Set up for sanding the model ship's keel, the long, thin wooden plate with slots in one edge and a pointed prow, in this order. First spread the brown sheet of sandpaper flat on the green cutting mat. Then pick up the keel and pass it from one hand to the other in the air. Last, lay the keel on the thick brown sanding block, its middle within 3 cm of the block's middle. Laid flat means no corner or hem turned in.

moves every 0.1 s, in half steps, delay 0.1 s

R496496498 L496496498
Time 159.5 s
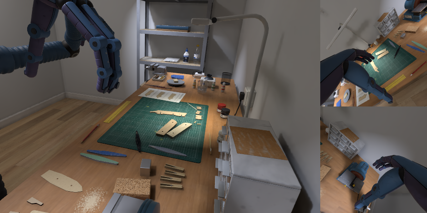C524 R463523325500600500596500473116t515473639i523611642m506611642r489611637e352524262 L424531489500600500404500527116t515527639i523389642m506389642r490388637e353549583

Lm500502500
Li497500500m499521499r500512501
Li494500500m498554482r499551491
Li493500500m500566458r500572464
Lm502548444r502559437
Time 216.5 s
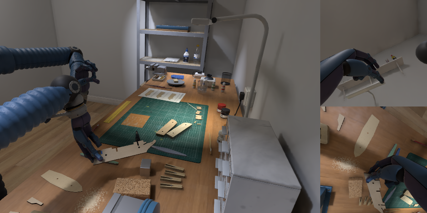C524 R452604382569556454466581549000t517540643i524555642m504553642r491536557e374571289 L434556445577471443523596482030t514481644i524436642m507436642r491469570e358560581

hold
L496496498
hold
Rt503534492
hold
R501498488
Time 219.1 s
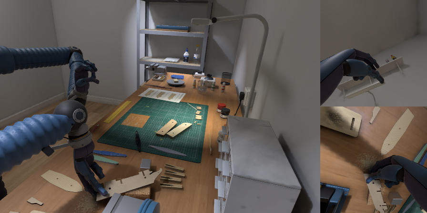C524 R460617360567560455457580542001t516538643i525555643m506553642r491536557e367575278 L434556445577471443523596482030t514481644i524436642m507436642r491469570e358560581

R498498500504500506500
R498498498504500506500t500501500i500499499
R498498498506500506500t500498500i500502499m500503499
R500498498506500506500t500491501i499505499m500508499r500498504
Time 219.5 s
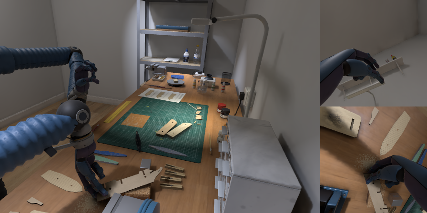C524 R460617360564564457453577544004t515537643i525557643m506555642r491536557e367575279 L434556445577471443523596482030t514481644i524436642m507436642r491469570e358560581

R500498496504500506500t499493501i499502499m500504500r500498505
R498498498504500506500t499489501i499503500m500504501r500498506
R498498500504500504500t499488500i499505500m500505500r500498507
R496498500t500486500i499507500m500507500r500498506
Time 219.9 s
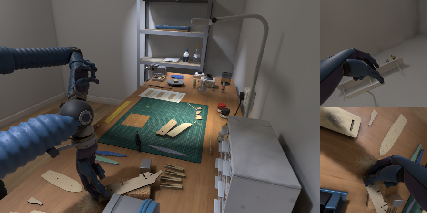C524 R460618360560568459449573547018t515528644i524561642m506560642r491533562e367576279 L434556445577471443523596482030t514481644i524436642m507436642r491469570e357560581

R490496503t500494500i500504500m500504500r500499505
R479496511t500501500i500500501
R471494516i500498500r500500502
R467494520i500497500
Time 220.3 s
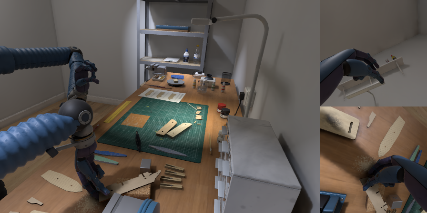C524 R458618361560569460449572547034t514517644i524567642m506566642r491531569e367576279 L434556445577471443523596482030t514481644i524436642m507436642r491469570e357560581

R467488520i500497500m500499500e504496504
R469480520
R471464518m500498500
R473446516m500498500
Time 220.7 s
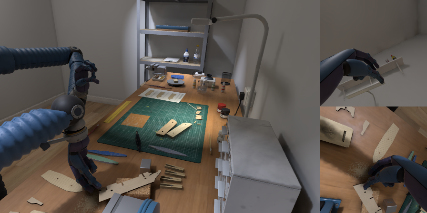C524 R452616366560569460449572547029t514520644i524563642m506565642r491531570e367575279 L434556445577471443523596482030t514481644i524436642m507436642r491469570e357560581

R473428516m500498500
R471418516
R473424514
R477436512e509460509
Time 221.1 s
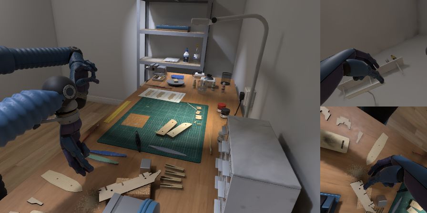C524 R446602369560569460449572547028t514520644i524563642m506563642r491531570e368569279 L434556445577471443523596482030t514481644i524436642m507436642r491469570e357560581

R483456509e508458507
R492476503
hold
hold
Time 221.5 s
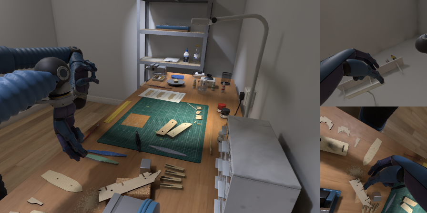C524 R443593372560569460449572547028t514520644i524563642m506563642r491531570e369561280 L434556445577471443523596482030t514481644i524436642m507436642r491469570e358560581

hold
hold
hold
hold
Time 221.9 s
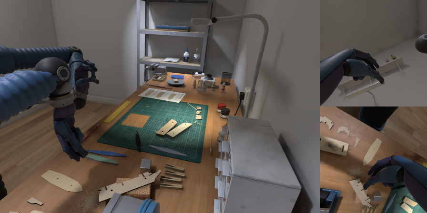C524 R443593372560569460449572547028t514520644i524563642m506563642r491531570e369561280 L434556445577471443523596482030t514481644i524436642m507436642r491469570e358560581

hold
hold
hold
hold
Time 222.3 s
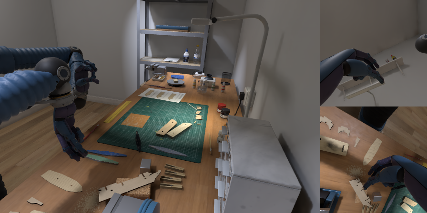C524 R443593372560569460449572547028t514520644i524563642m506563642r491531570e369561280 L434556445577471444523596482030t514481644i524436642m507436642r491469570e358560581

done
